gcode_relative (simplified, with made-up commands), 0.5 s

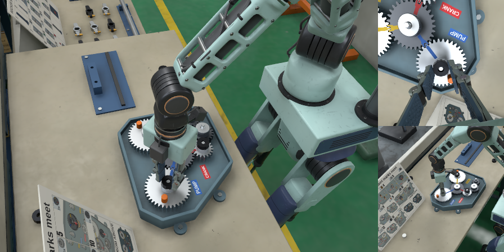R 441 106 93, -1 -1 -100, -63 78 0, 31. Base. Camera 605 551 828, -27 -60 -75, -94 34 7

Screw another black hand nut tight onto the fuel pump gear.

G91 G1 X0.2 Y-0.2 Z-0.3 A0.3 B-0.2 C-36.5 S17.9
